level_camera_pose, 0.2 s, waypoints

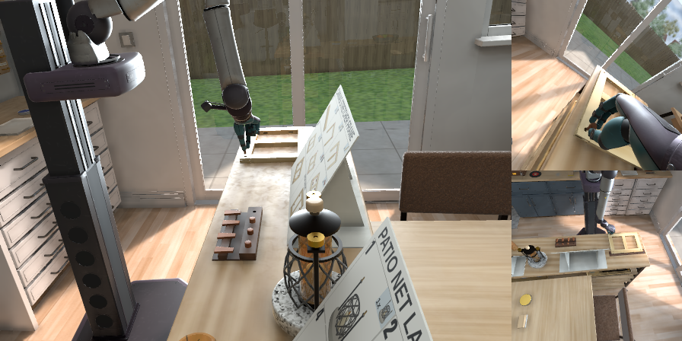R -74 494 1270, 1 100 4, 16 -4 99, 5, tips 16 37 124, 24 59 125, 6 56 125, -10 43 56, -22 42 51. Base. Camera 552, -3 42 91, 100 7 0
R482624568501600504516496599005t500500500i500500500m500500500r500500500l500500500 B500500500

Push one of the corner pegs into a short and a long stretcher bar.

R481625568501600504516496599000t502513496i498491497m500495498r500499500
